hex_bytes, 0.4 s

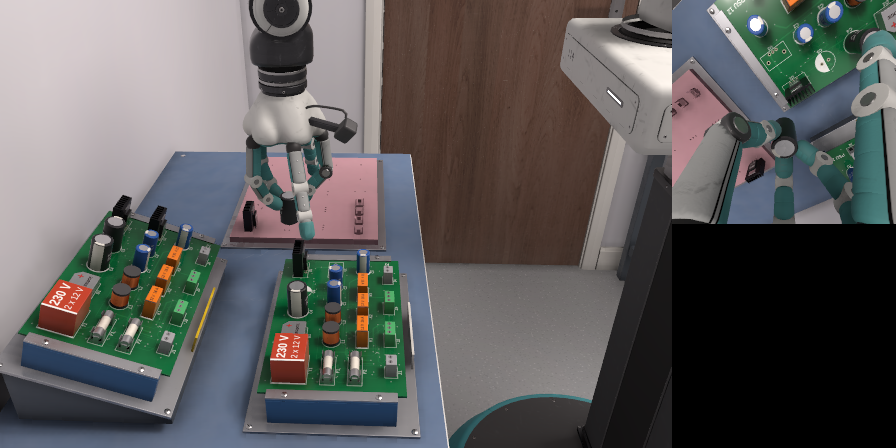R -69 393 741, -1 100 -1, -100 -1 2, 20, tips 0 -18 146, 100 -32 140, 11 15 146, -10 14 146, -89 -29 145. Base. Camera 516, -1 51 86, 100 1 0

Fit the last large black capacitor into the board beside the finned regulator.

BAF724938800800800F8480081A7E78008008007F37F27F28017F27F3800800800800800800
